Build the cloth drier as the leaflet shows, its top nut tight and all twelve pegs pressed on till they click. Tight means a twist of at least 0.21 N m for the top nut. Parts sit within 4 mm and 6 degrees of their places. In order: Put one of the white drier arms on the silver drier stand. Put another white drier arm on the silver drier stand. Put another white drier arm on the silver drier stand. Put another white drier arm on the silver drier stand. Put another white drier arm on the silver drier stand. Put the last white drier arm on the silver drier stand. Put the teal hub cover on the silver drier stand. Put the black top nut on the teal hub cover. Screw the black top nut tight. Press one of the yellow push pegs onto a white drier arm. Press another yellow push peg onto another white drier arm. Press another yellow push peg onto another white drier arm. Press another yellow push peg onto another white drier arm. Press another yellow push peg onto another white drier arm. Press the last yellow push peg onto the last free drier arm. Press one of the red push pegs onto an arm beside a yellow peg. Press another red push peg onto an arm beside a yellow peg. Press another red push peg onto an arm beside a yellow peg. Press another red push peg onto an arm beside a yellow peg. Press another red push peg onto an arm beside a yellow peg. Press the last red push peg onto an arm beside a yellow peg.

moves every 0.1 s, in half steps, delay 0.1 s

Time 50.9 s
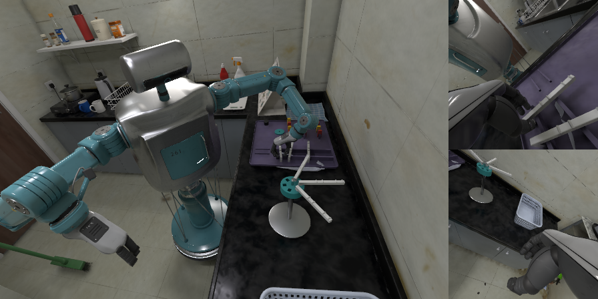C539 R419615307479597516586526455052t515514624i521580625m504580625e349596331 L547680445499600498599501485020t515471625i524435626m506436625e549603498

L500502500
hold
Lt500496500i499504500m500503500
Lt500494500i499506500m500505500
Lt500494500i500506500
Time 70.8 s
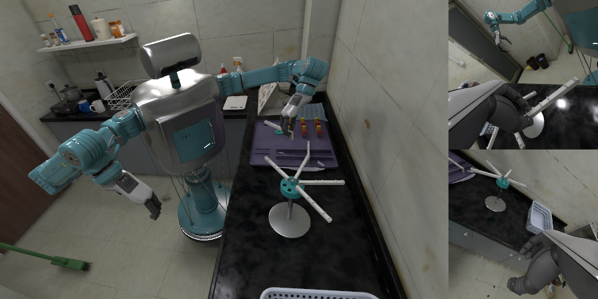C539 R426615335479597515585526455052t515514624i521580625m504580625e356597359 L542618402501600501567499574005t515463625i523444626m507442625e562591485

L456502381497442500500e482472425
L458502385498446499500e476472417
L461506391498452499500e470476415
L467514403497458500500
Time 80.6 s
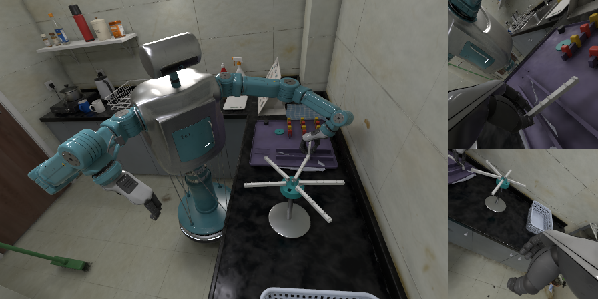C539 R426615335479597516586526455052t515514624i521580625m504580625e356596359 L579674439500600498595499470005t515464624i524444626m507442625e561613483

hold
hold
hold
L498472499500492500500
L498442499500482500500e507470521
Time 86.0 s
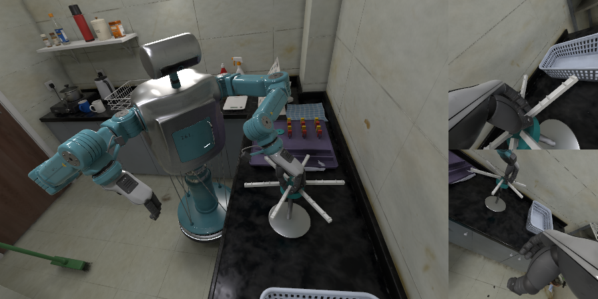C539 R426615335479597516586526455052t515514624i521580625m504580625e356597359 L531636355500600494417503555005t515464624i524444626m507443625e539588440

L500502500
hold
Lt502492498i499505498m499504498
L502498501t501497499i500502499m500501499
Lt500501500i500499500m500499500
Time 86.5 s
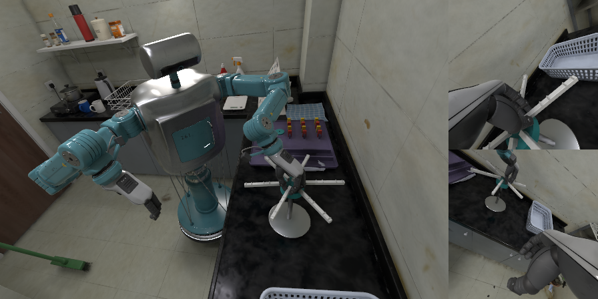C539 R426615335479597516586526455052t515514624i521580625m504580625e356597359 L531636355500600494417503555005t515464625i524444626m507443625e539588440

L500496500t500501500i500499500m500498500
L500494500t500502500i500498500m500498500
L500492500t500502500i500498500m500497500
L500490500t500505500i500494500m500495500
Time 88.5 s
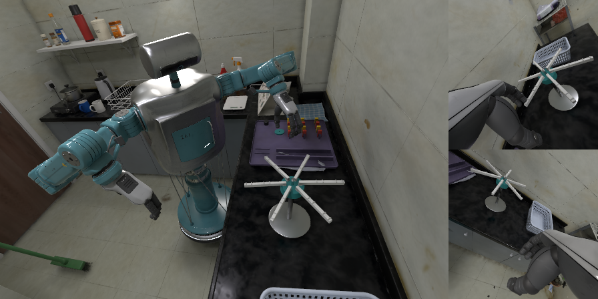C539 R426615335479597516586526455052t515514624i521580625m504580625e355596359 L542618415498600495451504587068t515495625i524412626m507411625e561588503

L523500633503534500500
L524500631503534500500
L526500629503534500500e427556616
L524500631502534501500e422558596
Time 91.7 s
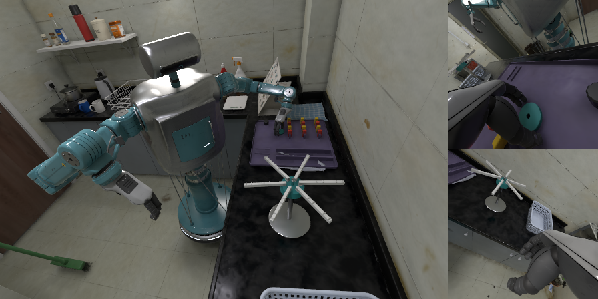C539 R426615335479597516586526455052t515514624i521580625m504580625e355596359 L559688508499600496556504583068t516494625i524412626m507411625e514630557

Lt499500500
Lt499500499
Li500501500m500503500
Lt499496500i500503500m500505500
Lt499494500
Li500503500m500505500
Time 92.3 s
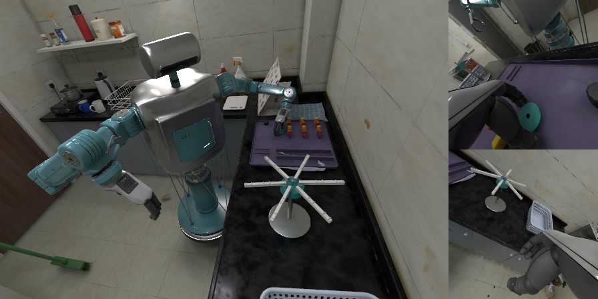C539 R426615335479597516586526455052t515514624i521580625m504580625e355596359 L559688508499600496556503583067t516495624i524413626m507413625e514630557

Li500503500m500505500
Lt500494500i500503499m500505500
Li500504499m500505500
Lt500494500i500505500m500505500
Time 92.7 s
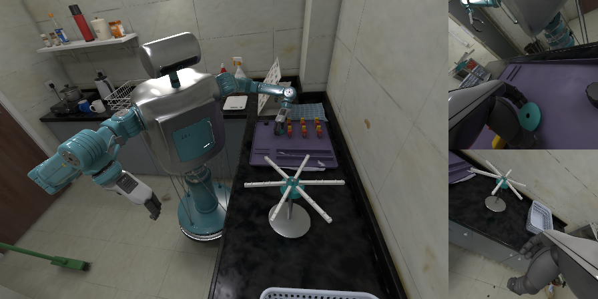C539 R426615335479597516586526455052t515514624i521580625m504580625e355596359 L559688508499600497556503583060t515493624i524417626m507419625e514630557

Lt500494500i500505500m500505500
Lt500494500i500505500m500505500
Lt500493500i500505500m500505500
Lt500498500i500505500m500500499
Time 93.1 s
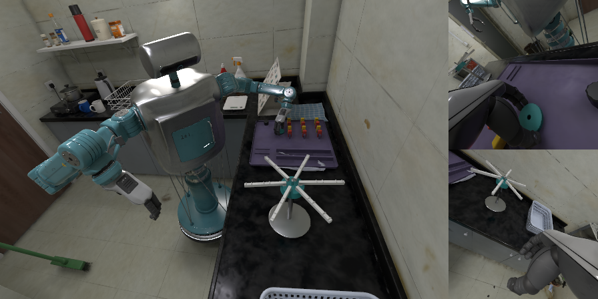C539 R426615335479597516586526455052t515514624i521580625m504580625e355596359 L559688508499600496556503583053t515492624i524423625m507424626e514630557

Lt500496500i499500500m500501499
L500500500t500494500i499500500m500502499
L500496500t500493500
L500488500i500502500
L500478500t500495500
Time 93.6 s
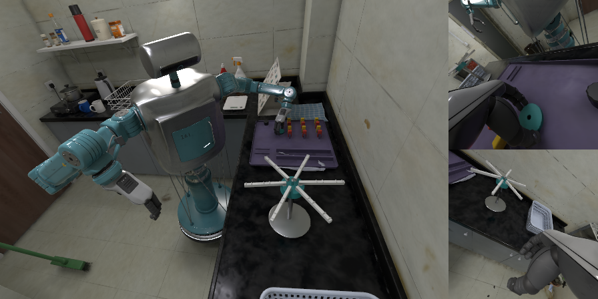C539 R426615335479597516586526455052t515514624i521580625m504580625e355596359 L559687508499600496556504582052t515491624i524423626m507424625e514630558

L500470500
L500468500
L500480500
L500492500
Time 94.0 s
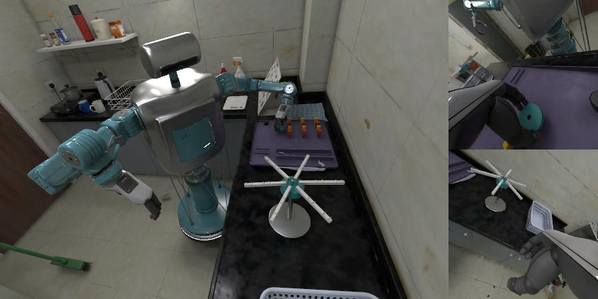C539 R426615335479597515586526455052t515514624i521580625m504580625e355596359 L559681508499600496556504582052t515491624i524423626m507424625e514627559

hold
hold
L498472499
L500442497e499492504
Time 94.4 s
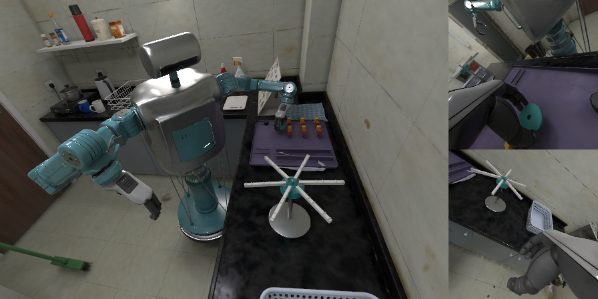C539 R426615335479597516586526455052t515514624i521580625m504580625e355596359 L559679508499600496556504583052t515491624i524423626m507424625e514627559

L498418493500496500500e502480507
L498400486502494501500e507456513
L496386476502494501500
L494380465499494502500
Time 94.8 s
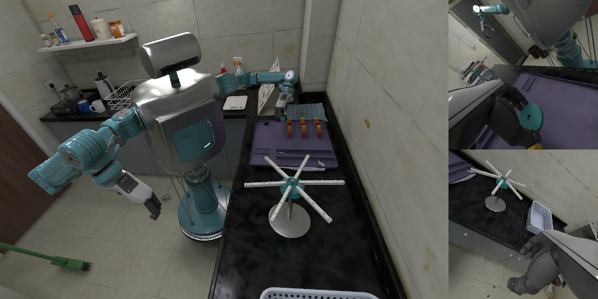C539 R426615336479597515586526455052t515514624i521580625m504580625e356596359 L559661506499600497554503584052t515491624i524423626m507424625e515622560

L493380454499492502500
L492384443500492500500e545472485
L490392429500492500500e558472474
L487400416499492502500e563472468
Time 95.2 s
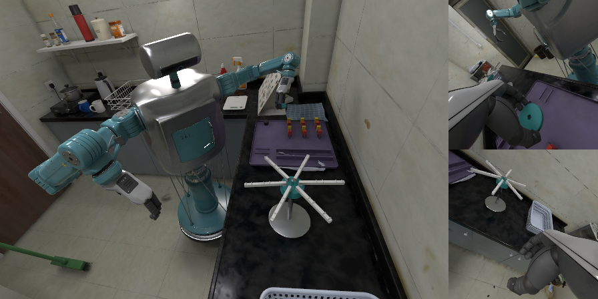C539 R426615335479597515586526455052t515514624i521580625m504580625e356597359 L557636495500600497549503587052t515491624i524423626m507424625e521615559

L484418401499492502500
L484436388500492500500
L481462378500492500500
L480484370499490502500
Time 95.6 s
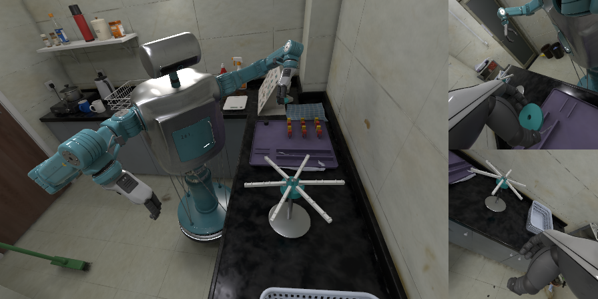C539 R426615336479597515586526455052t515514624i521580625m504580625e355596359 L553619473500600497544502590052t515491624i524423626m507424625e536607551

L480496370499490502500
L480500370497492500500
L480502367498492499500
L480502367498490499500
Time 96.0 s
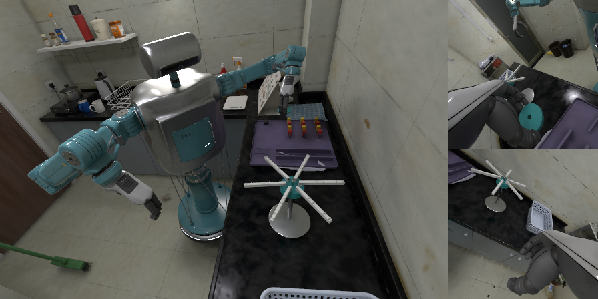C539 R426615335479597515585526455052t515514624i521580625m504580625e355596359 L548618442499600498537502593052t515491624i524423626m507424625e553597530

L481500368497490500500
L481500368497490500500e535468388
L481500368498492499500e524464382
L481500368498492499500
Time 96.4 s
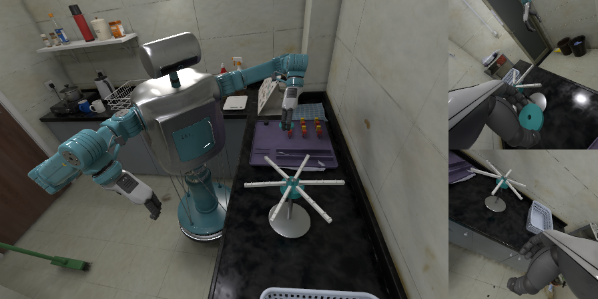C539 R426615335479597515585526455052t515514624i521580625m504580625e356596359 L544618414499600498531502595052t515491624i524423626m507424625e561590505

L481502368498492499500
L481502368498490499500
L482502374498492499500
L483502380498492499500
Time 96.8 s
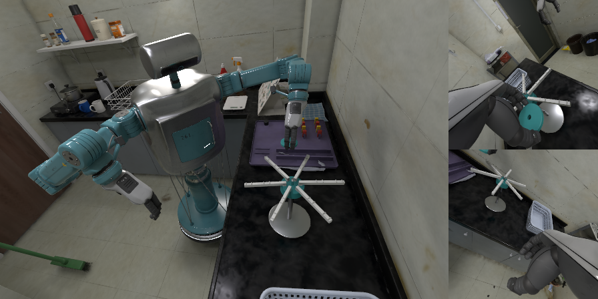C539 R426615335479597515585526455052t515514624i521580625m504580625e356597359 L539618386498600498526502597052t515491624i524423626m507424625e560585478

L487506393
L489512410497494498500e469494420
L491524430e473496441
L497530449498496499500e481508457
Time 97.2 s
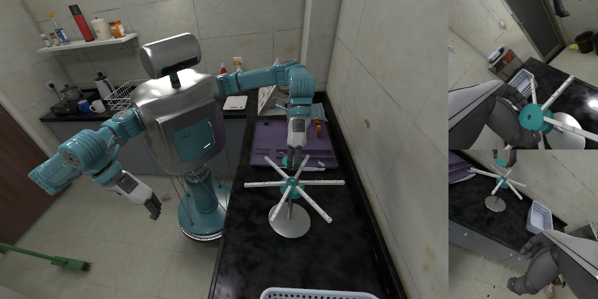C539 R426615335479597515585526455052t515514624i521580625m504580625e356597359 L536620368499600498522502597052t515491624i524423626m507424625e555584463

L499530472
L501526486
L502514494
hold
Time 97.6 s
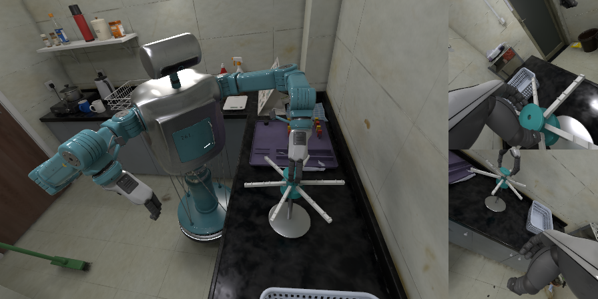C539 R426615335479597515586526455052t515514624i521580625m504580625e356597359 L536626362499600498521502598052t515491624i524423626m507424625e552587457

hold
L501508498
L501514496
L501516496
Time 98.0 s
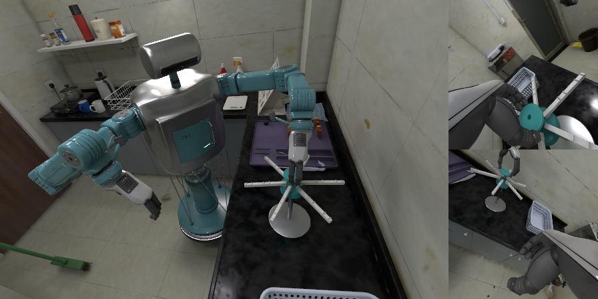C539 R426615335479597515586526455052t515514624i521580625m504580625e356597359 L536627362499600498521502598052t515491624i524423626m507424625e552587457

L501516498
L500518500
L500518500
L500516500
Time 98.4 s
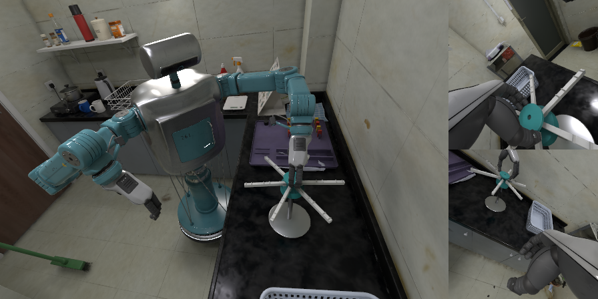C539 R426615335479597516586526455052t515514624i521580625m504580625e356597359 L536630361499600498521503598052t515491624i524423626m507424625e552589456

L500516500
hold
hold
L500500500
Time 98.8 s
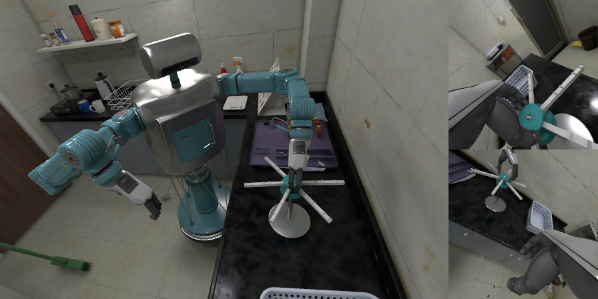C539 R426615335479597516586526455052t515514624i521580625m504580625e356597359 L536633361499600498521503598052t515491624i524423626m507424625e552590456

hold
Lt499496500m500502500
Lt500499500i500501500m500501500
L500498500t500501500i500499500m500499500
L500496500t500501500i500498500m500499500
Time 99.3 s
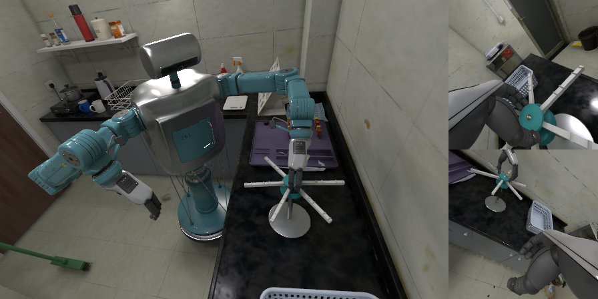C539 R426615335479597516586526455052t515514624i521580625m504580625e356597359 L536633361499600498521503598053t515491624i524423626m507424625e552590456

L500494500t500502500i500497500m500498500
L500492500t500503500i500497500m500497500
L500490500t500506500i500490500m500489500
L500482500i500490500m500489500
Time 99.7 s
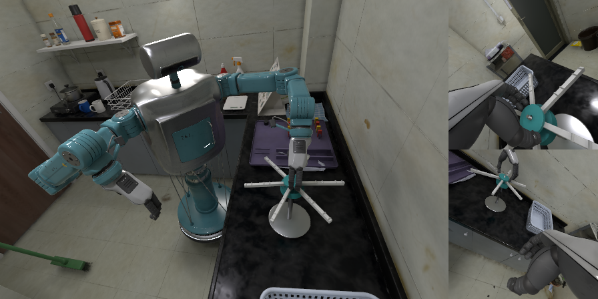C539 R426615335479597516586526455052t515514624i521580625m504580625e356597359 L536632361499600498521503598057t515493624i524420626m507422625e552590456

L500474500t500502500
L500464500t500499500
L502456504t500495500i500502500m500503500e496474502
L509456525501494498500t500490500i500508500m500507500
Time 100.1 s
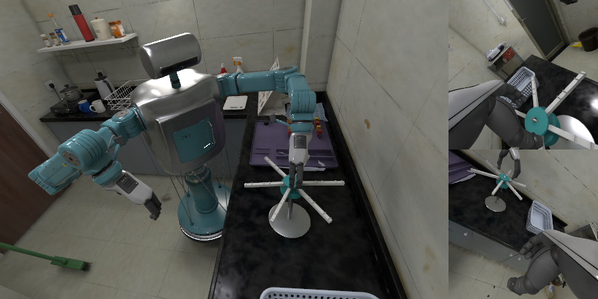C539 R426615335479597516586526455052t515514624i521580625m504580625e356597359 L536625361499600497521503598070t515497624i524411626m507411625e552586456

L517462549501488498500t500494500i500511500m500505500
L526476571500482500500t500495500i500504500m500505500
L531490580500478500500t500496500i500504500m500505500
L530496579502476501500t500496500
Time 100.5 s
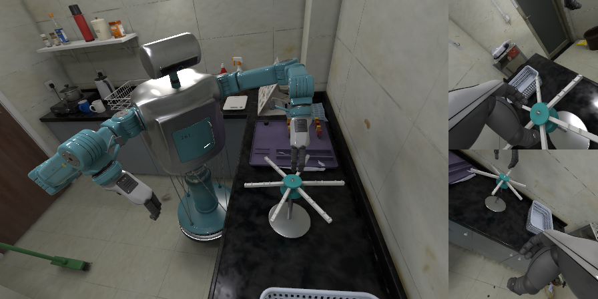C539 R426615335479597516586526455052t515514624i521580625m504580625e356597359 L539619371500600498513502599056t515490624i524420626m507417625e555583465

L524500570502478501500t500499500i500501500m500501500
L514500541502486501500t500496500i500503500m500502500
Lt500499500i500501500m500501500
Lt500496500i500503500m500503500
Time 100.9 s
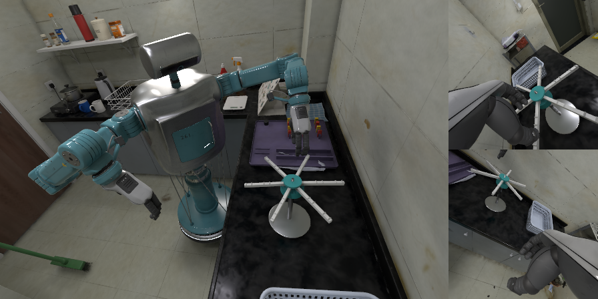C539 R426615336479597516586526455052t515514624i521580625m504580625e356597359 L545618385500600498497502600049t515486624i524422626m507421625e560583480

Lt500499500i500500499m499500500
Lt500500501m500499500
Lt500501500i500499500m500499500
L500500500 B498501503
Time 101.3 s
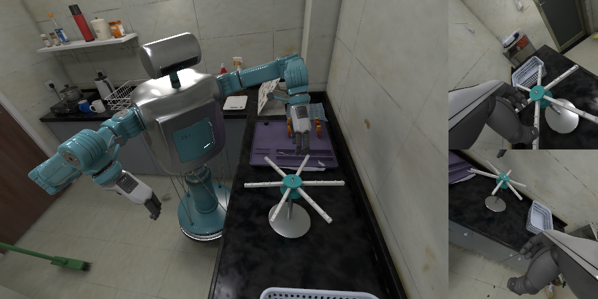C539 R426615335479597516586526455052t515514624i521580625m504580625e356597359 L544618385500600498498502600047t515484625i524422625m506422625e559583479

B491503513
B480506528
B469509542
B460512553
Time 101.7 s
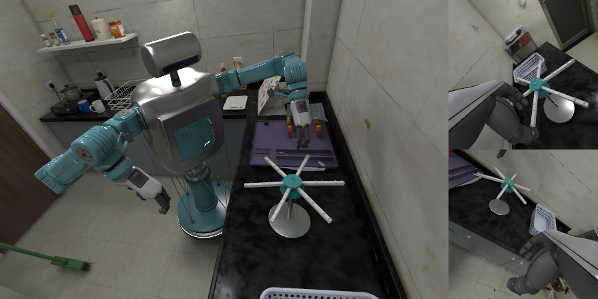C539 R433616341478596515588526460052t515514624i521580625m504580625e360597360 L548618397500600499492501600048t515485624i524422626m506422625e558583489

B454514561
B450514567
B448514570
B448514570
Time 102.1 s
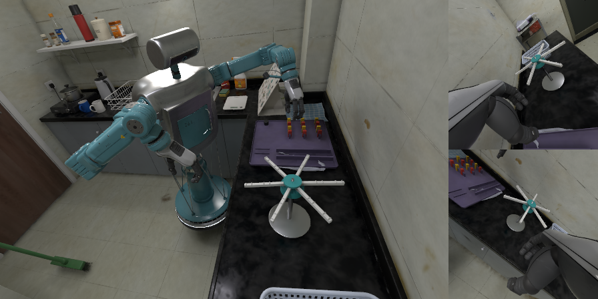C539 R452615367476596510594526478052t515514624i521580625m504580625e376597370 L555618444500600498472502596048t515485624i524422626m506422625e547583534

B451514567
B456513560
B463511551
B471508540
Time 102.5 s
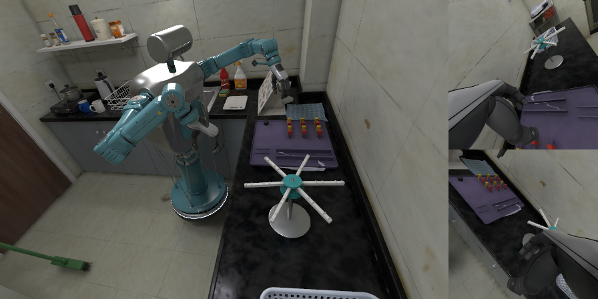C539 R468615399474596504597526499052t515514624i521580625m504580625e395597387 L551618497500600498452502588048t515485624i524422626m506422625e521583587

B480506527
B491503513
hold
hold
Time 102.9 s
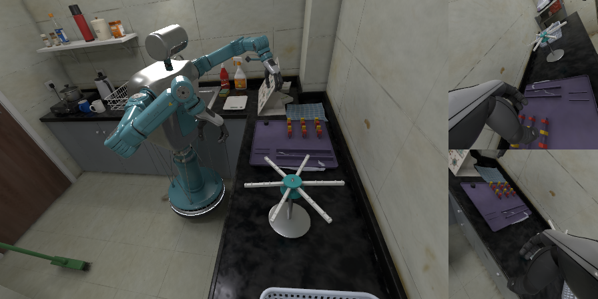C539 R471615406474597503597526504052t515514624i521580625m504580625e398597391 L548618508501600498448502585048t515485624i524422626m506422625e514583598

hold
hold
hold
hold
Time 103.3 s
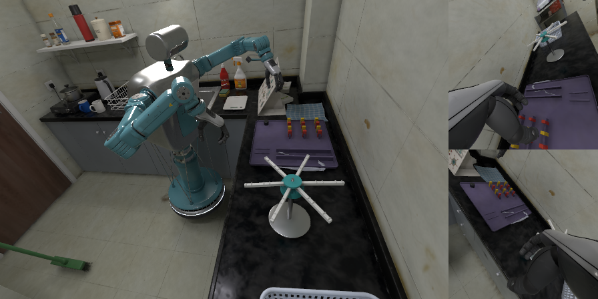C539 R471615406474597503597526504052t515514624i521580625m504580625e398597391 L549618508501600498448502585048t515485624i524422626m506422625e514583597

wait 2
L495500526500496500500
L489502554500490500500
L486508577500482500500
L483522587500474500500
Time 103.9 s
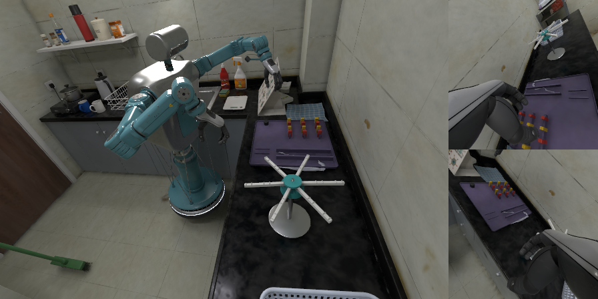C539 R471615406474597503597526504052t515514624i521580625m504580625e398597391 L548618513501600498445502583048t515485624i524422626m506422625e512584602

L486560577501464502500
L488596561503458501500
L492618544503456501500
L494622533501456502500e493532516
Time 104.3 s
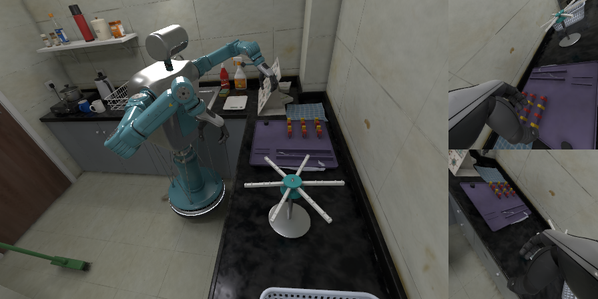C539 R471615406474597503597526504052t515514624i521580625m504580625e398597391 L544631530501600499426501567048t515485624i524422626m506422625e506590616

L496622523501458502500e504528499
L496618517501460502500
L497606510500464500500
L499592507500470500500
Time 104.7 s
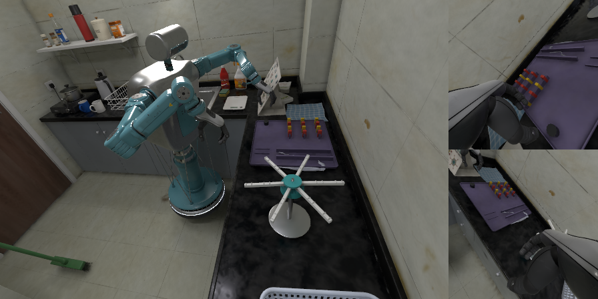C539 R471615406474597503597526504052t515514624i521580625m504580625e398596391 L543657535500600500409500541048t515485624i524422626m506422625e506597617

L500578504500476500500
L499564503500482500500
L498550501502490499500e510516483
L500536500502496499500e507510486
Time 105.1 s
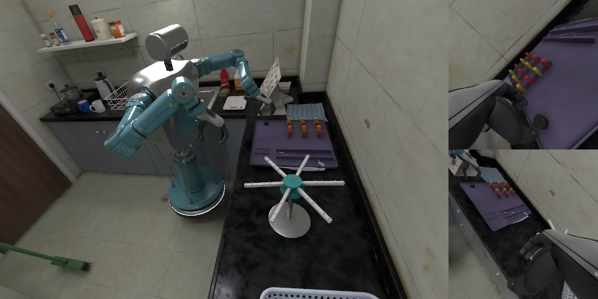C539 R471615406474597503597526504052t515514624i521580625m504580625e398596391 L543674536500600499403500523048t515485624i524422626m506422625e509605612

L502518499e504502494
hold
L500500500
hold
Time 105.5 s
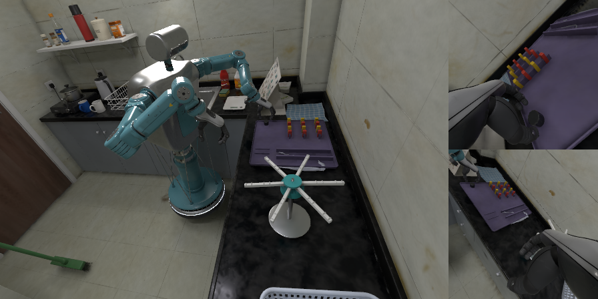C539 R471615406474597503597526504052t515514624i521580625m504580625e398597391 L543679536500600500402500521048t515485624i524422626m506422625e510606610

L500502500
L501512497497500499500
L503524497496500500500
L501528497
L499528498
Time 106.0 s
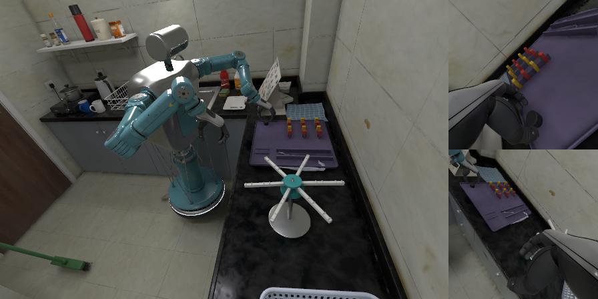C539 R471615406474597503597526504052t515514624i521580625m504580625e398597391 L543682536500600499402500521048t515485624i524422626m506422625e510607610

L500520500
L501512502t500497500i500503500m500503500
Lt500495500i500505500m500505500
Lt500495500i500505500m500505500
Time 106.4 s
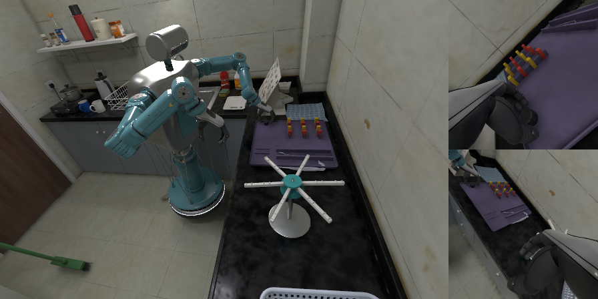C539 R471615406474597503597526504052t515514624i521580625m504580625e398597391 L543686536500600498402500521047t515485624i524422626m506422625e510609609

Lt500496500i500506500m500505500
Lt500496500i500506500m500505500
Lt500496500i500506500m500505500
Lt500496500i500506500m500505500
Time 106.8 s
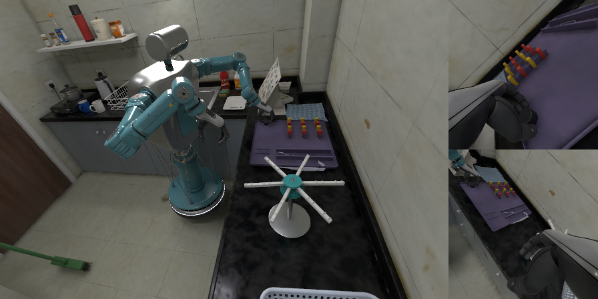C539 R471615406474597503597526504052t515514624i521580625m504580625e398597391 L543686536500600498402500521034t515479624i524430626m506429625e510609609

Lt500496500i500506500m500505500
Lt500496500i500506500m500505500
Lt500501500i500501500m500505500
Lm500503500
